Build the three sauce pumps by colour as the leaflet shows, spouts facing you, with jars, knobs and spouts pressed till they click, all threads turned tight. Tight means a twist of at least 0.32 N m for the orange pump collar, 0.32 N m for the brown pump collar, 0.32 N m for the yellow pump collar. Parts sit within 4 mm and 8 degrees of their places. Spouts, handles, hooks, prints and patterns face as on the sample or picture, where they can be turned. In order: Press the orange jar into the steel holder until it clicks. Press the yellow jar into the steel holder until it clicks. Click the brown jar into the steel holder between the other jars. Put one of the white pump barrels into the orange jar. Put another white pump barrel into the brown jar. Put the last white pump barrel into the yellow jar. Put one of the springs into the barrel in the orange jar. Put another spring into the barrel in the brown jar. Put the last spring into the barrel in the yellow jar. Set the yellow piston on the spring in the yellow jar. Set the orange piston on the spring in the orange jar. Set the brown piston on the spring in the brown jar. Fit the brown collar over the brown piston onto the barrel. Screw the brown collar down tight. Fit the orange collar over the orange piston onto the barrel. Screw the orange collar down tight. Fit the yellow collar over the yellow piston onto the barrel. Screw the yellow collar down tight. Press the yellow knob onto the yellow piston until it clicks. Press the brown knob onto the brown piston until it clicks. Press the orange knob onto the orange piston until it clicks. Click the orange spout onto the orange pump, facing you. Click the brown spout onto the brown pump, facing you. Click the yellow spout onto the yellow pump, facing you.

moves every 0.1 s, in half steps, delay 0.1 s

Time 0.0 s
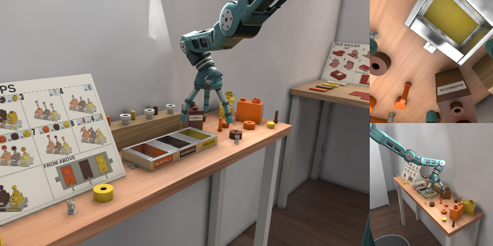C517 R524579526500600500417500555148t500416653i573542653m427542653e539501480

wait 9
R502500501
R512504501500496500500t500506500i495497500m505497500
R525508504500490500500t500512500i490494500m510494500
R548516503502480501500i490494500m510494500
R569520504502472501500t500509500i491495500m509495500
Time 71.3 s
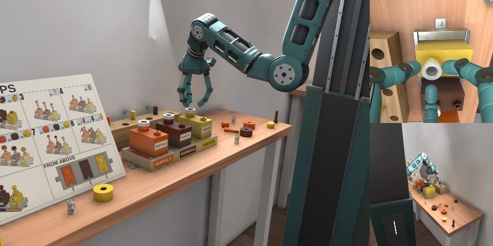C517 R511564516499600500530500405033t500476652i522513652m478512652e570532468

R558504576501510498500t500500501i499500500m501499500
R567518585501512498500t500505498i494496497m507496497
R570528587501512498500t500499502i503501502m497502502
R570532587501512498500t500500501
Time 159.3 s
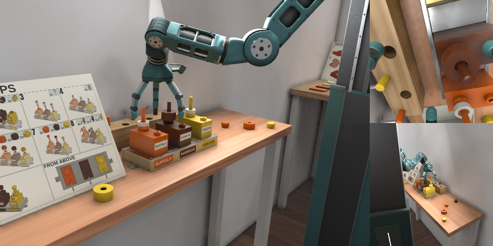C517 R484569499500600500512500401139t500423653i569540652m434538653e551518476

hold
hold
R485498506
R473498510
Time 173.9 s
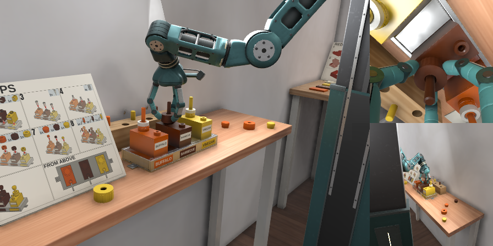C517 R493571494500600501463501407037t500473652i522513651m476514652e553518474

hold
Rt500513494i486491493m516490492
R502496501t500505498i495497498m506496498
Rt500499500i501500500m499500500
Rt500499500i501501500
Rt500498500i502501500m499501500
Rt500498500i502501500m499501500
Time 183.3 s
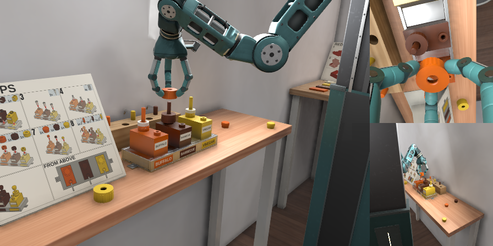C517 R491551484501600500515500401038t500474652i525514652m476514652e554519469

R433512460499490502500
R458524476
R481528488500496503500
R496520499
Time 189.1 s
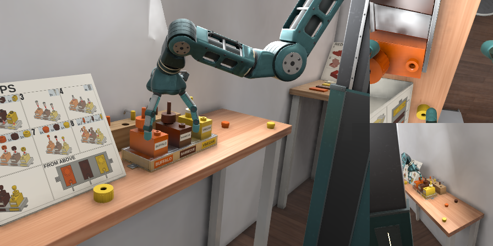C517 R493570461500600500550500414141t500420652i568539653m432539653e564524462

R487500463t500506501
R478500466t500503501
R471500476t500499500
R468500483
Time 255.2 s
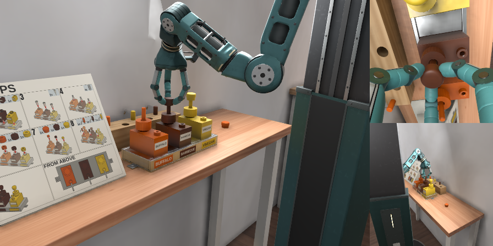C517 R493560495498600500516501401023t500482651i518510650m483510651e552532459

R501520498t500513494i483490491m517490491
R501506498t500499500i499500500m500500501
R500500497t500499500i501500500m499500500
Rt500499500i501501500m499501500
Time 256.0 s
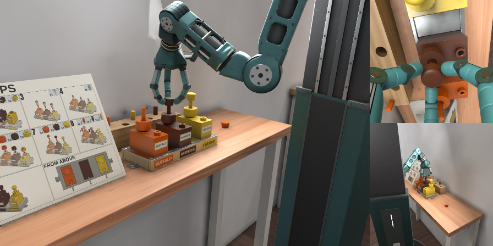C517 R493559495500600499516499401030t500478651i521512651m480512651e552532459

Ri504502501
R500490500
R500470500i500500501
R504458505500502500500
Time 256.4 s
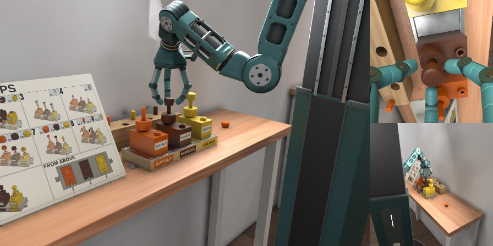C517 R493558495500600499516499401042t500470652i525515652m475515652e552532459

R509456514500504500500
R521466536500506500500
R535476561500508500500
R547490580500508500500
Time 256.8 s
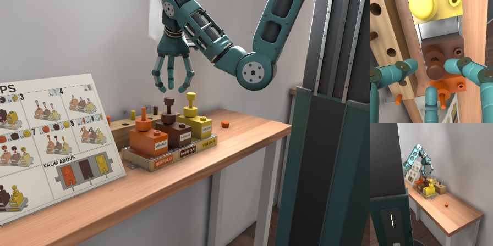C517 R496550500499600500513500401042t500470652i525515653m475515652e548531461

R556498589501508498500
R559508591501508498500
R558518590500508500500
R559530584500508500500
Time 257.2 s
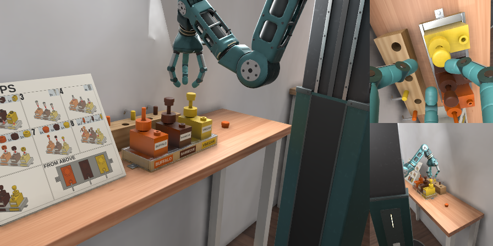C517 R507550518500600499508499400042t500470652i525515653m475515652e550530467

R561542578503506500500
R563552572503506500500
R567558567
R568560563501504498500
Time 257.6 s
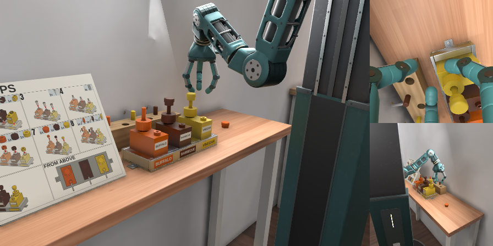C517 R519559534500600499503499400042t500470652i525515653m475515652e555531470

R567562560
R567564557
R567566557502502501500
R564566555
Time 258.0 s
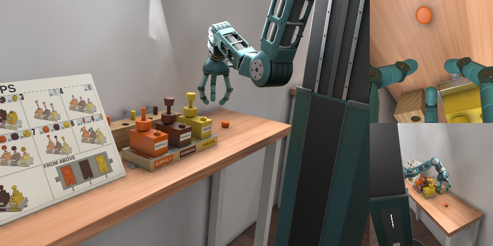C517 R533572547500600499502499400042t500470652i525515653m475515652e559531472

R561566553503502500500
R547560540
R531552525
R513532512
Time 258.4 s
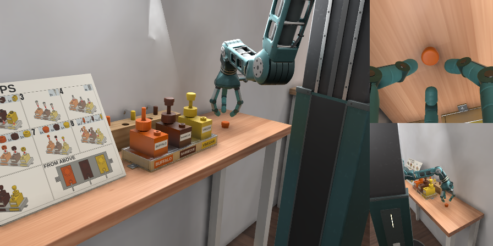C517 R544585557500600499500499400042t500470652i525515653m475515652e562530475

R505514504
R500502500
R500500497500500500500
hold
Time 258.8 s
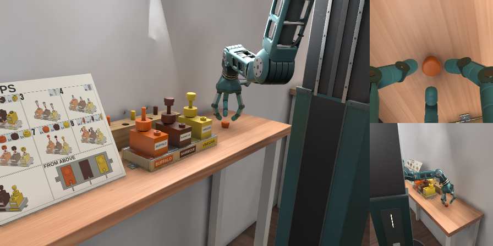C517 R545588558500600500500500400042t500470652i525515653m475515652e562530476

R500506500
R498516499
R498524499
R498526499
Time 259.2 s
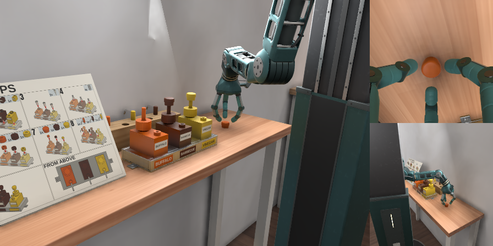C517 R545590557500600500500500400042t500470652i525515653m475515652e562530476

R500524500
R500518500
R502512501
hold
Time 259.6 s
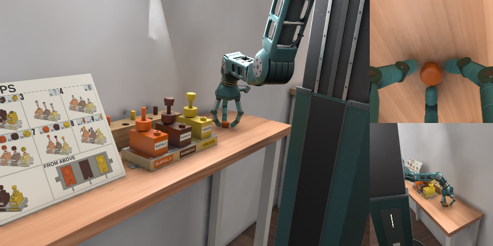C517 R545594557500600500500500400042t500470652i525515653m475515652e562530476

hold
Ri499500500
Rt500506500i494497500m505497500
Rt500511500i491495500m509495500
Rt500508497i489494495m511494496
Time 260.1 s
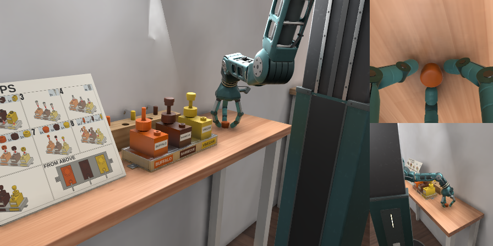C517 R545595558500600500500500400037t500473652i523513653m476514652e562530476

Rt500501500i498499500m501500500
Rt500504499i494497498m505497498
Rt500516494i481489491m518489491
Rt500527486i468481477m532481478
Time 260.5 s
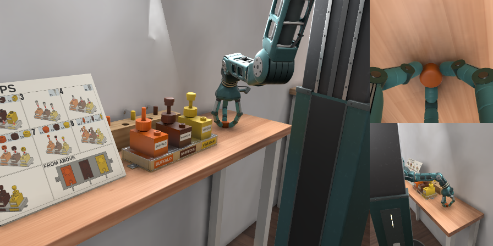C517 R545595558500600500500500400027t500478652i518510652m481511652e562530476

Rt500530482i464479471m536479472
Rt500529483i466480473m534481474
Rt500527484i468481475m532482476
Rt500526485i469482477m531482478
Rt500525486m530483479
Ri470483478
R498488499
R497470498
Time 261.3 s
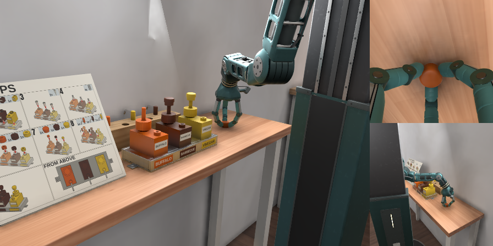C517 R545595557500600500500500400023t500480651i517510651m483510651e562530476

R483452490500498500500
R464442478500494500500i470483479m529483480
R442438464500492500500t500524487
R429438455498492499500
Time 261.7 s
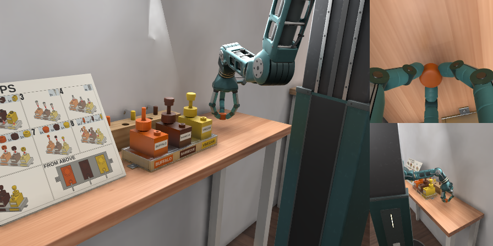C517 R540585555500600500503500400023t500480651i517510651m483510651e562531475

R421440449497492500500
R419442447499492502500
R419446447499494502500
R419446447500494500500
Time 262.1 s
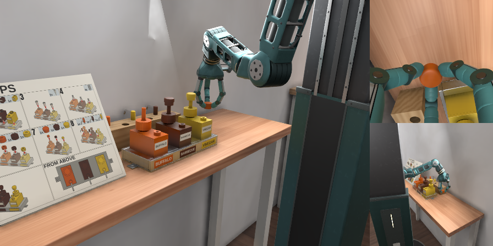C517 R524572544500600500508500400023t500480651i517510651m483510651e559531471

R418444446498494499500
R419444445498494499500
R420446440
R422450437499496502500
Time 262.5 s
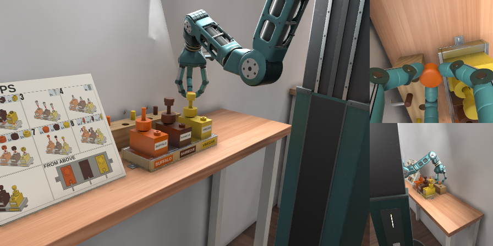C517 R508561532501600500512500401023t500480651i517510651m483510651e553530471

R428458429499494502500
R435466419500494500500
R442474410498496499500
R447480403498494499500
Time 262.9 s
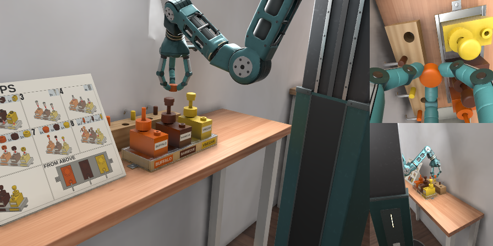C517 R494553517500600501516501401023t500480651i517510651m483510651e545529469

R451484401497492500500
R455486399499492502500
R456488398499490502500
R459492397499488502500
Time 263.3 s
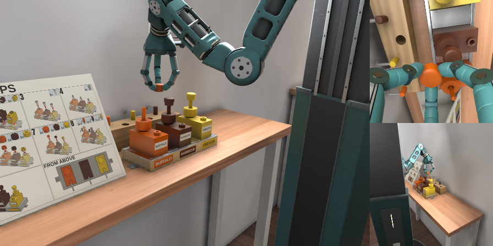C517 R484550496500600500521500402023t500480651i517510651m483510651e541528463

R463498405497486500500
R469508417498488499500
R479520442498490499500
R489530472500494500500
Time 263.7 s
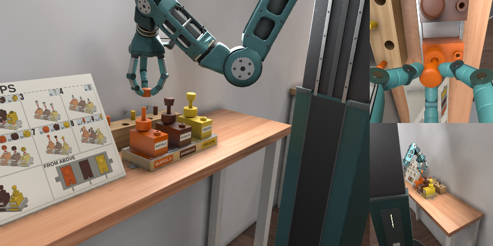C517 R477550478500600500529500404023t500480651i517510651m483510651e538528457

R496526492499496502500
R501514498
hold
hold
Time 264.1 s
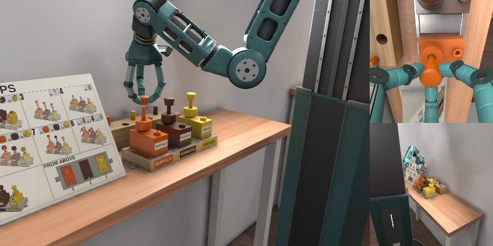C517 R477554475500600500532500405023t500480651i517510651m483510651e540528455

hold
R500502500
R502506501
R502512501501500498500
